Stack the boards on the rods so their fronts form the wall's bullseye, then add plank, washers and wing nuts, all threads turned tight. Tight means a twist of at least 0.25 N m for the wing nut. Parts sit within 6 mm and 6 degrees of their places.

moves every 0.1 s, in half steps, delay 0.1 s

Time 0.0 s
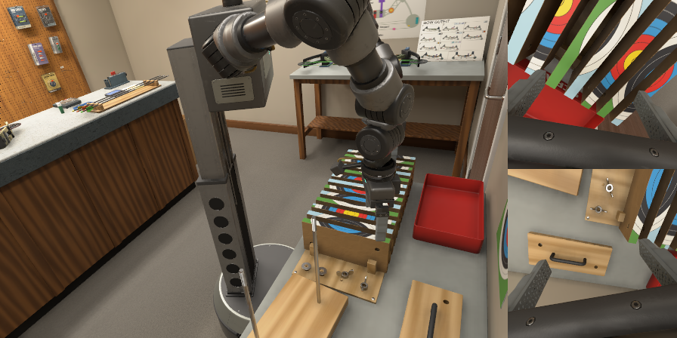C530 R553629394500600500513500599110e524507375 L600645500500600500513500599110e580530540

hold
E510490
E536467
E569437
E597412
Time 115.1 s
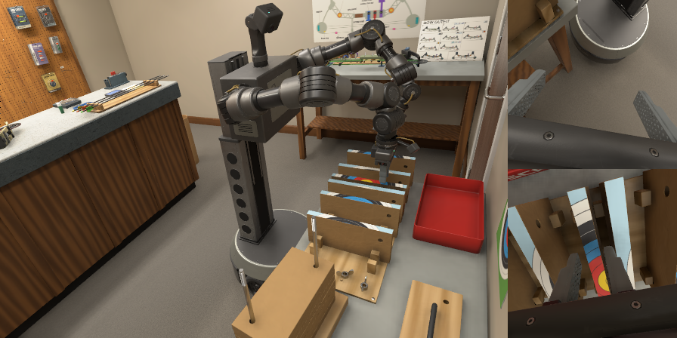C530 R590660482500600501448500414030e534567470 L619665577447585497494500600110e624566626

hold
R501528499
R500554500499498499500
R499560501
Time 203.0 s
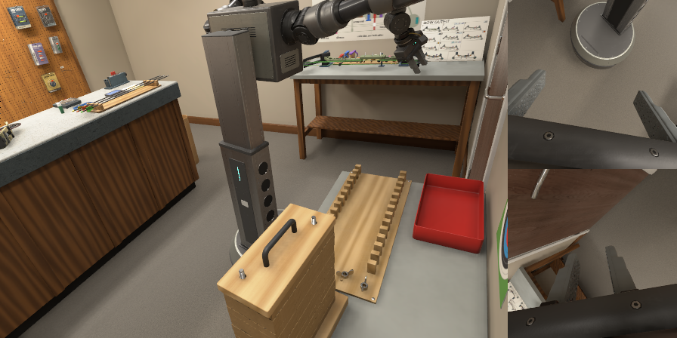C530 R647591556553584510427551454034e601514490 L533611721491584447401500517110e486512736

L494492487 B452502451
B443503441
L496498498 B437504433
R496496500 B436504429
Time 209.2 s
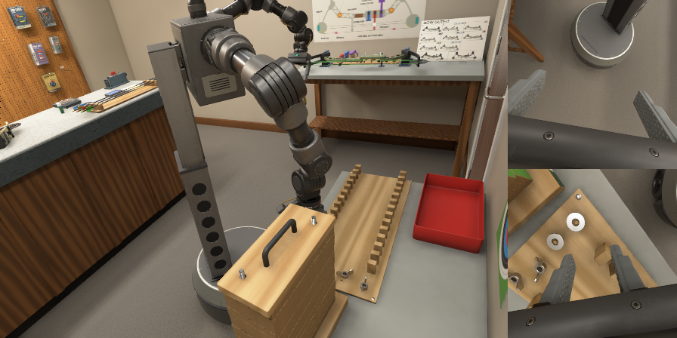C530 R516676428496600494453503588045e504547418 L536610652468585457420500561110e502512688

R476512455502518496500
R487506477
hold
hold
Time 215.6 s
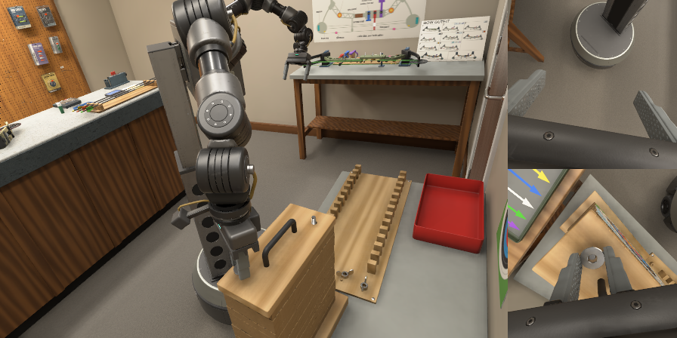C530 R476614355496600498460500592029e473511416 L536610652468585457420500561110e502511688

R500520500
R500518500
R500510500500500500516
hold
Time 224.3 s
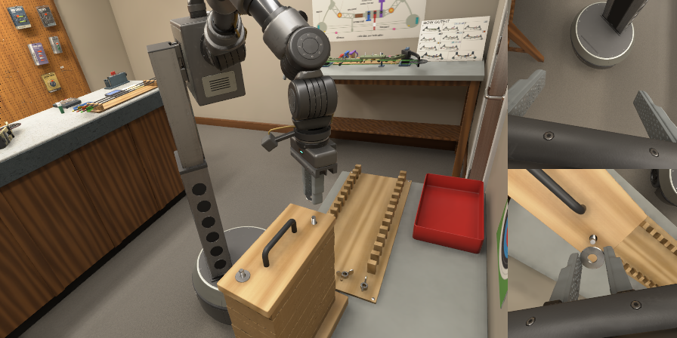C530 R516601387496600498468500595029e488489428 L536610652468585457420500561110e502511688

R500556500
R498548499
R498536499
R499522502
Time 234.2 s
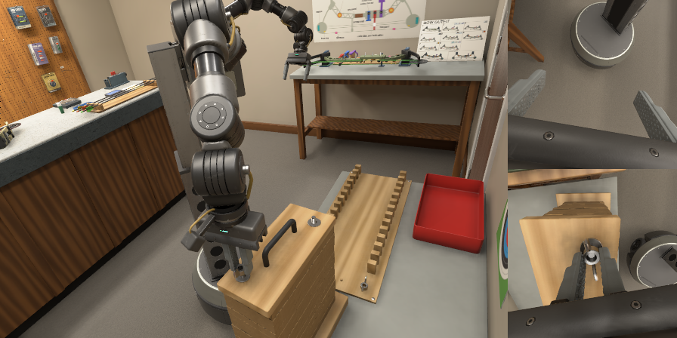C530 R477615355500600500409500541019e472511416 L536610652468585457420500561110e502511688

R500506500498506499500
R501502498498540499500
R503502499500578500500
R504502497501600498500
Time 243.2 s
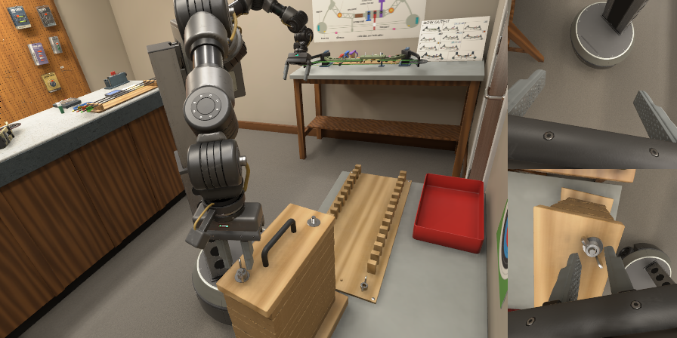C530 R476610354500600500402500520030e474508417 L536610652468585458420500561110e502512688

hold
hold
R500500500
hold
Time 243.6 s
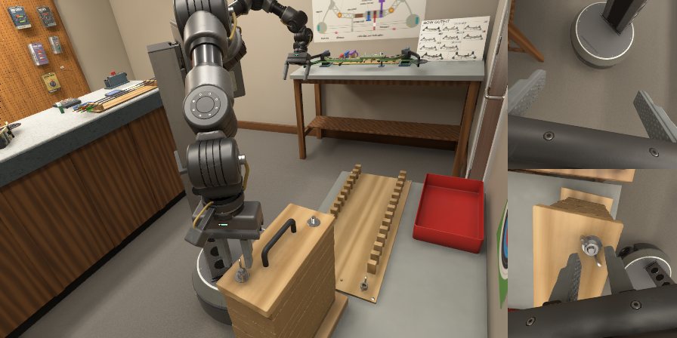C530 R476610355500600500402500520030e474508417 L536610652468585457420500561110e502512688

hold
L499500502
hold
hold
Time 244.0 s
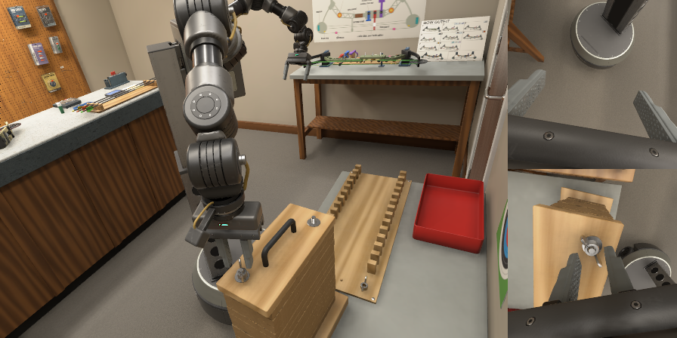C530 R476609355500600500402500520030e474508417 L536610652468585457420500561110e502512688

R500516500500508500500
R500532500500514500500
R502536501
R500526500500504500470
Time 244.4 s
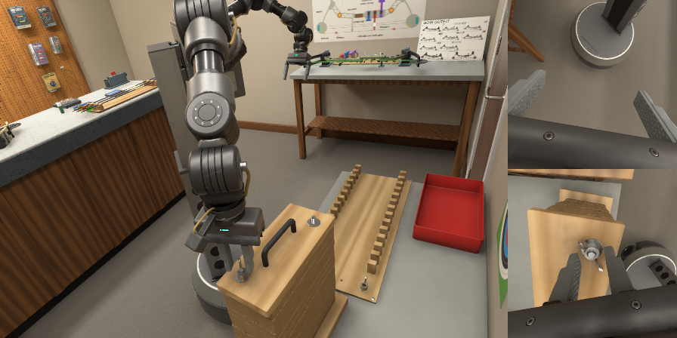C530 R476614355500600500403500526030e473511416 L536610652468585457420500560110e502512688

R500516500
hold
hold
R499500502500506500500
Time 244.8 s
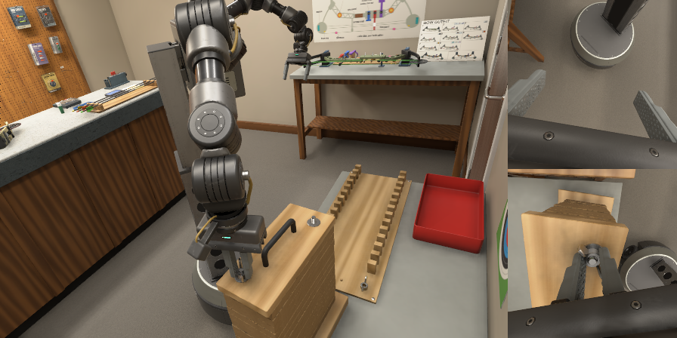C530 R476616355500600500403500526018e474513415 L536610652468585457420500561110e502512688

R499500502500538500500
R499500502500574500500
R499500502500600500500
R499500502500612500500
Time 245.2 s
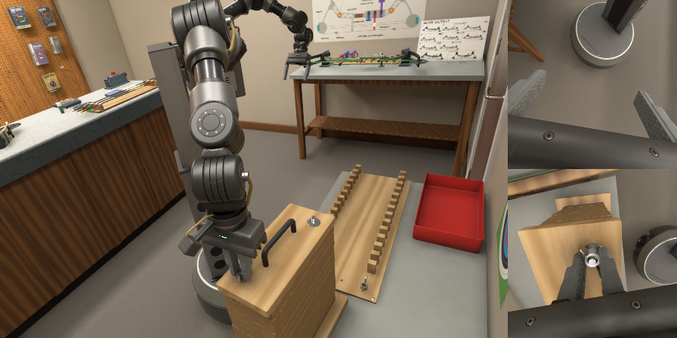C530 R476616355500600500417500556018e472513415 L536610652468585457420500561110e502512688

R499500502500620500500
R499500502500620500500
R499500502500618500500
R500500500500618500500
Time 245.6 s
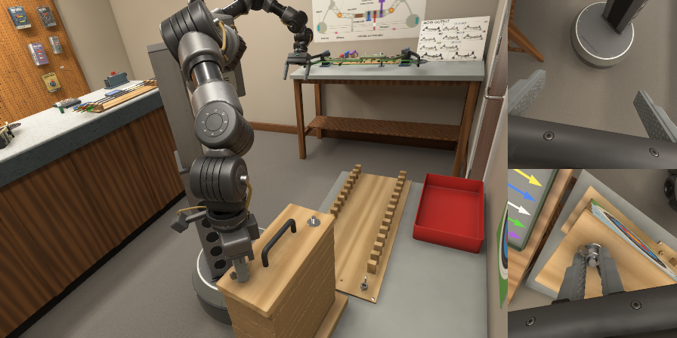C530 R476616355500600500494500600018e466516415 L536610652468585457420500561110e502512688

R500500500500616500500
R500500500498608499500
R500500500498588499500
R500500500501568498500
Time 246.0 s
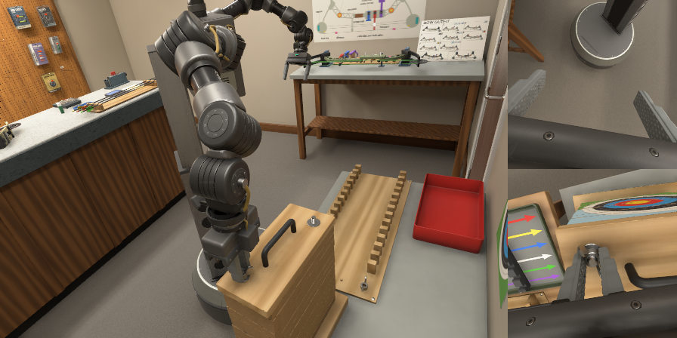C530 R476617355500600500557500582018e464520414 L536610652468585457420500561110e502512688

R500500500501540498500
hold
hold
hold
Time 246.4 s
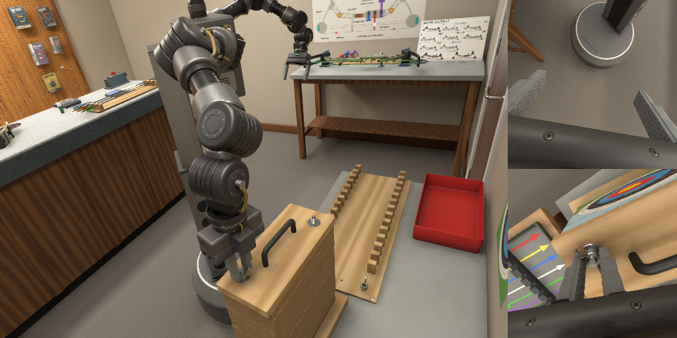C530 R476617355500600500574500567019e462522414 L536610652468585457420500561110e502512688

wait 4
R500500500500514500500
R500500500500524500500
R500500500500522500500
hold
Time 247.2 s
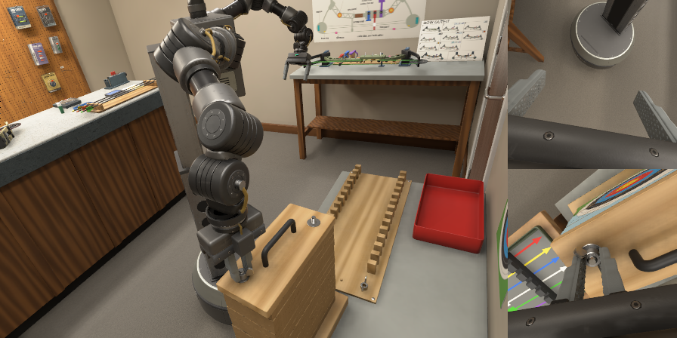C530 R476617355500600500580500560019e462523414 L536610652468585457420500561110e502512688

hold
R500500500500502500511
R500496500500500500515
R500476500500502500500
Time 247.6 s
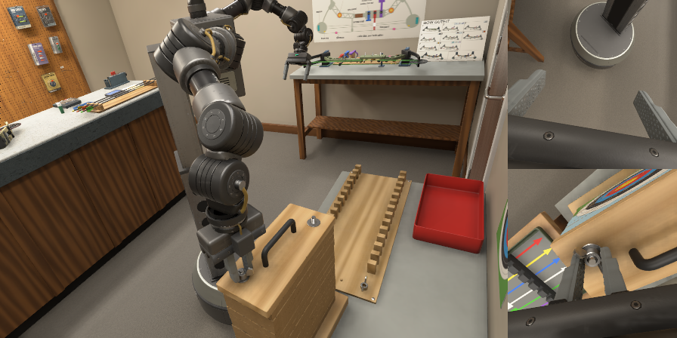C530 R476616355500600500580500560034e462523414 L536610652468585457420500561110e502512688

R504450502
R524432515500492500500
R548430533500474500500e507430517
R579450552500452500500
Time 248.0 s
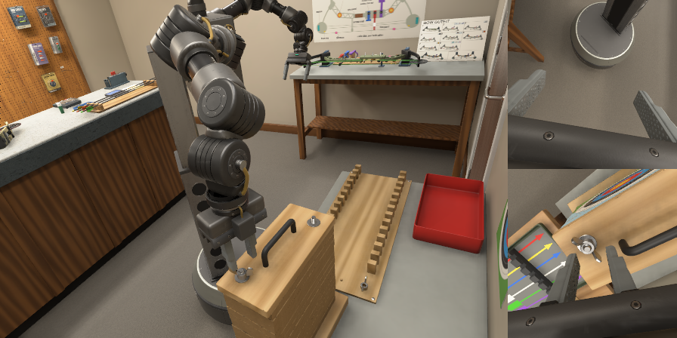C530 R481605357500600500576500565034e462513416 L536610652468585458420500561110e502512688

R602476564500438500500
R614496571500432500500
R615502569500430500500
R612506570503430499500
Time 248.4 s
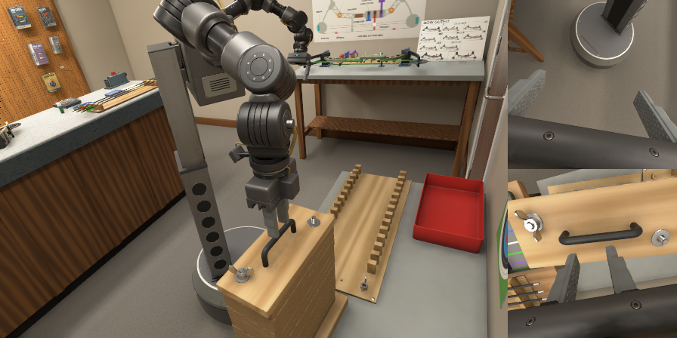C530 R499602369500600499545501589034e466506418 L536610652468585457420500560110e502512688

R611504572503428499500
R613504573501428498500
R613504573500430500500
R612504570500432500500
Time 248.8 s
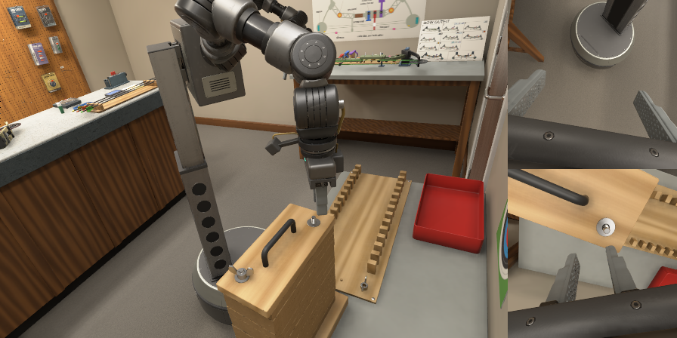C530 R525603385500600500491500600034e480503419 L536610652468585458420500561110e502512688

R612508570500430500500
R605524566501430498500
R595548560501430498500
R570584543500430500500
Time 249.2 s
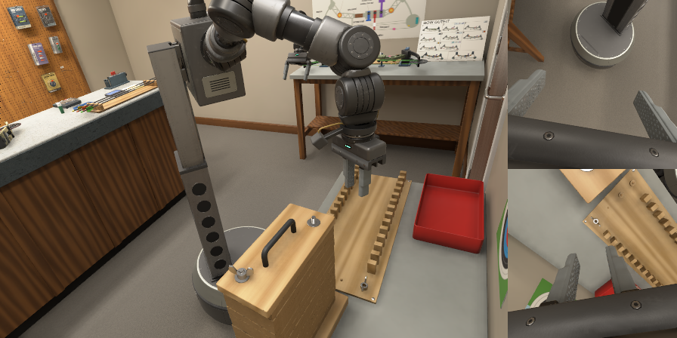C530 R544606397500600500450500587034e491505420 L536610652468585458420500561110e502512688

R546612528500432500500
R525628513500444500500
R512630507501458498500
R505632503499478497500
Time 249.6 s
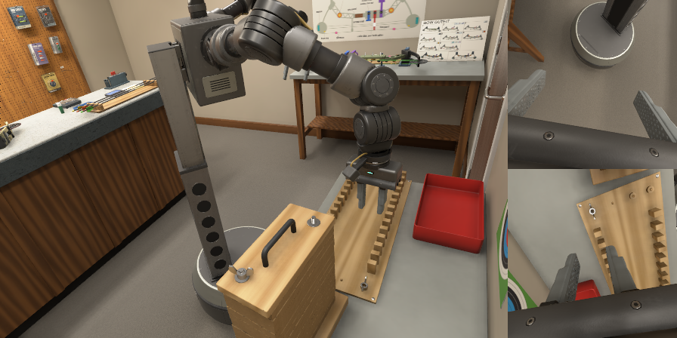C530 R553632402499600500417499555034e505525419 L536610652468585458420500561110e502512688

R502630501499492497500
R498632499
R496630495
R492624493
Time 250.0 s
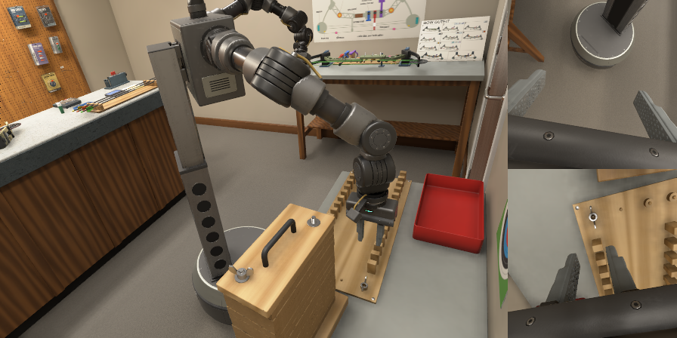C530 R553655402500600501415500552034e507543419 L536610652468585457420500560110e502512688

R489612492
R486588492
R488558493
R492530493
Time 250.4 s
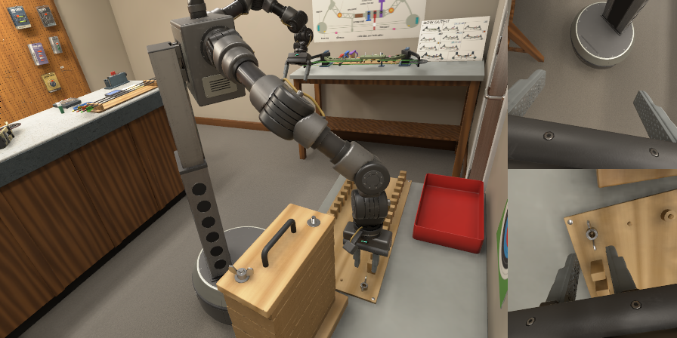C530 R550677401500600501415500552034e509566424 L536610652468585458420500561110e502512688

hold
hold
hold
R500522500
R503546499
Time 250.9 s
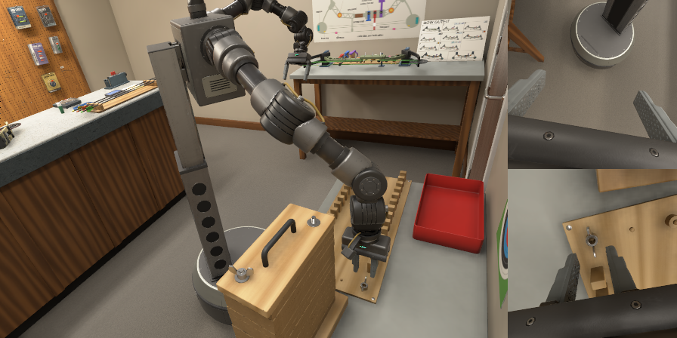C530 R550678400501600500415501552034e509569425 L536610652468585457420500561110e502512688

R502562501499500502500
R503560499
R500548500
R500532500
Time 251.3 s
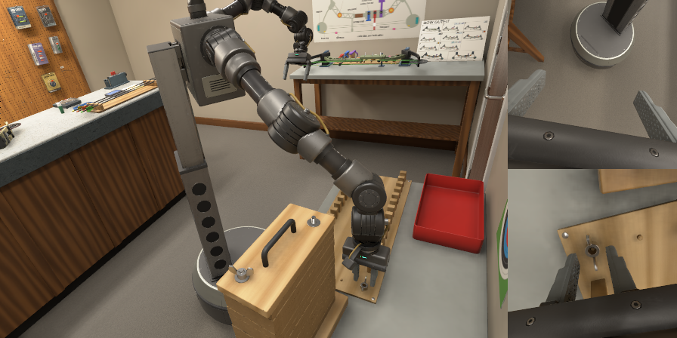C530 R550690400500600500415500552034e515582434 L536610652468585458420500561110e502512688

R501514498
hold
R500500500
R500500500500500500466
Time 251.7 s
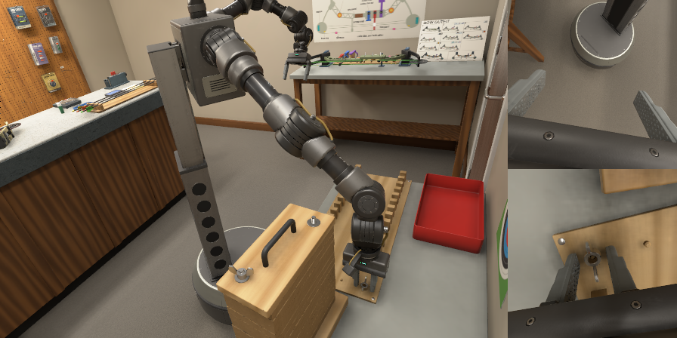C530 R550693400500600500415500552034e517584436 L536610652468585457420500561110e502512688

hold
hold
hold
hold
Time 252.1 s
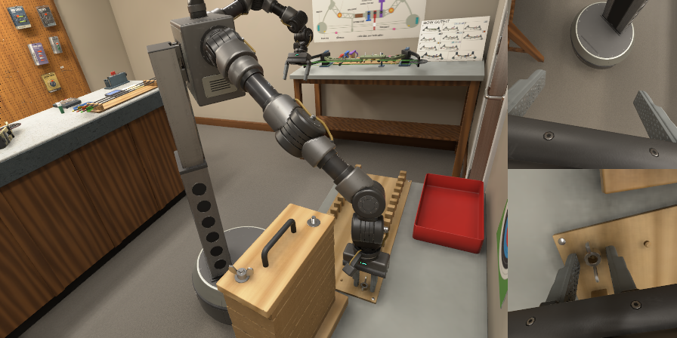C530 R550693400500600500415500552034e517584436 L536610652468585457420500561110e502512688

hold
hold
hold
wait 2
R498474499
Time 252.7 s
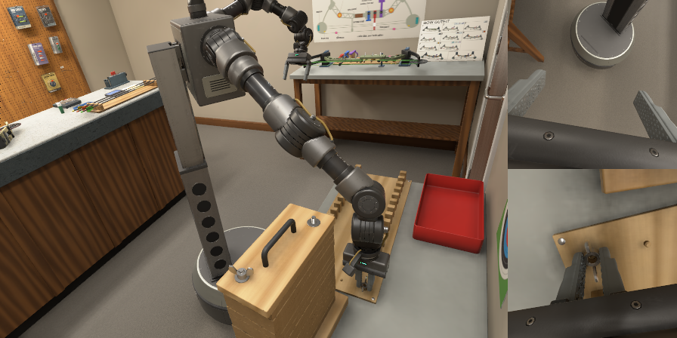C530 R550693400500600500415500552019e517584436 L536610652468585457420500561110e502512688

R500442500
R503404499
R504386505503498499500
R511370508502496501500
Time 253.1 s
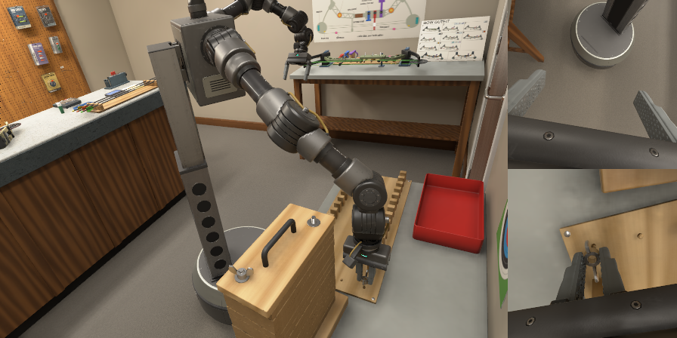C530 R551680400500600499415501552019e509568424 L536610652468585457420500561110e502512688

R516368513502494501500
R515366510500494500500
R508364507502494501500
R503362504502494501500
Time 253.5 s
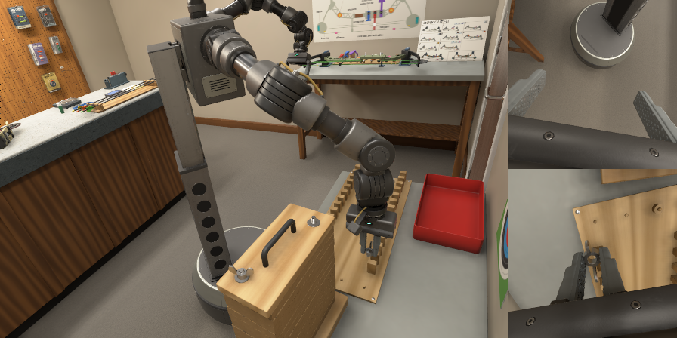C530 R553654402500600499413501549019e507542419 L536610652468585457420500561110e502512688

R498362499
R492364498502496501500
R482370495502494501500
R455382482502494501500
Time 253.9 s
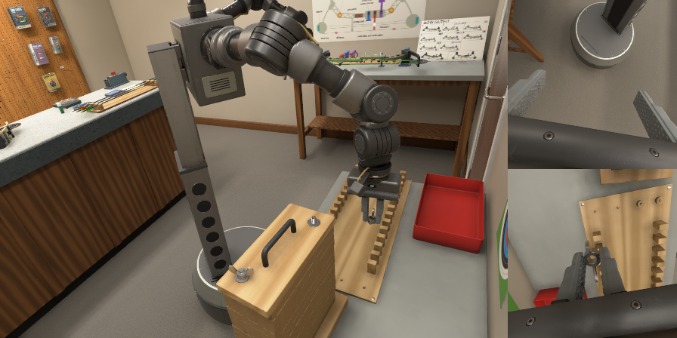C530 R553627402500600499411500546019e504517420 L536610652468585457420500560110e502512688

R425402471502496501500
R399422459500496500500
R390438456500494500500
R389454458
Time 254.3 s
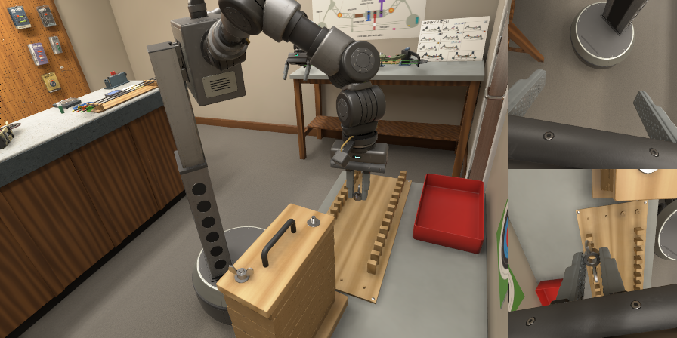C530 R537609396500600499409500542019e491499423 L536610652468585457420500561110e502512688

R398464461502496501500
R418474467
R443482476
R470492488
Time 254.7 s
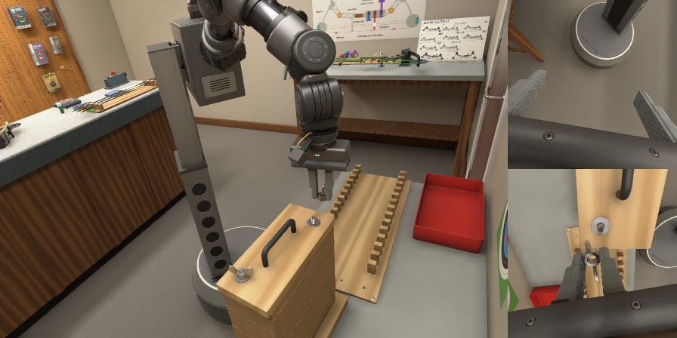C530 R519602389500600500408500540019e480492425 L536610652468585457420500561110e502512688

hold
hold
hold
R502518501
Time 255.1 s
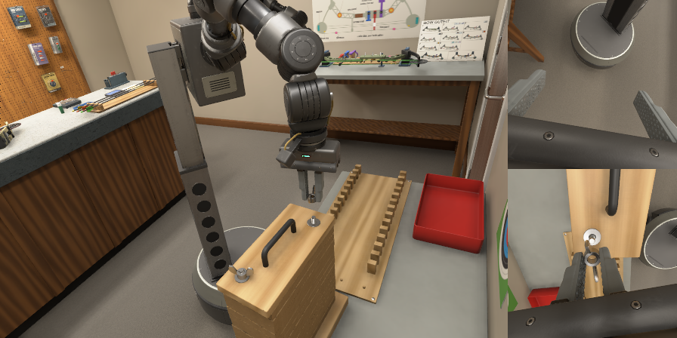C530 R516601388500600500408500540019e480492425 L536610652468585457420500561110e502512688

R499538502
R500548500
R501544498
R500532500
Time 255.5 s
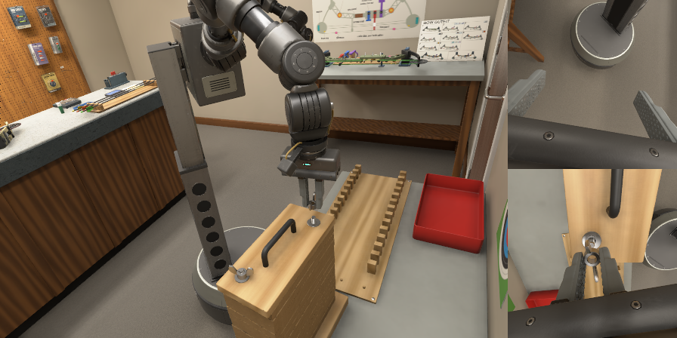C530 R516608388500600500408500540019e481497422 L536610652468585457420500561110e502512688

R499520502
R499514502
R499512502
R500512500
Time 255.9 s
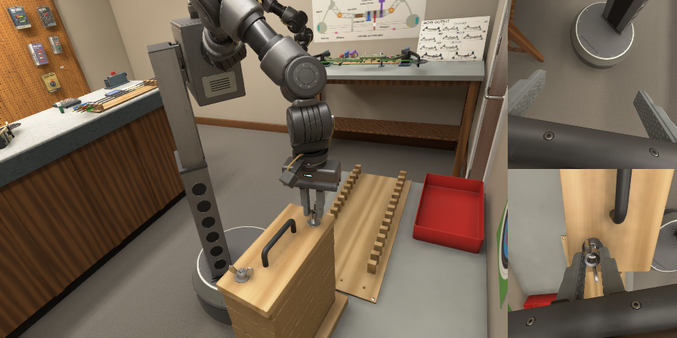C530 R516613388500600500408500540019e482500421 L536610652468585457420500561110e502512688

R500512500
R502510501
R502506501500508500500
R502504501500542500500
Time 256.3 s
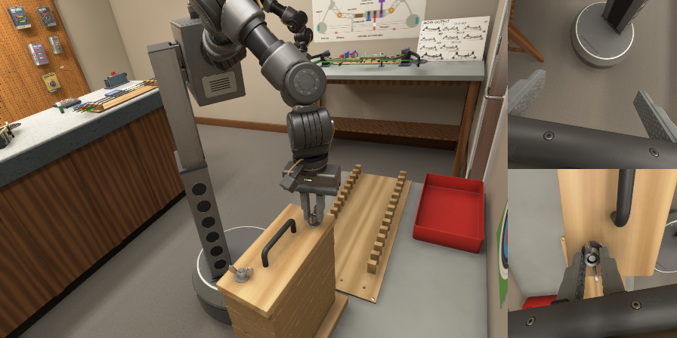C530 R516615388500600500409500540019e482501420 L536610652468585458420500561110e502512688

R502504501500580500500
R502504501501602498500
R502504501499606497500
R502504501498606499500
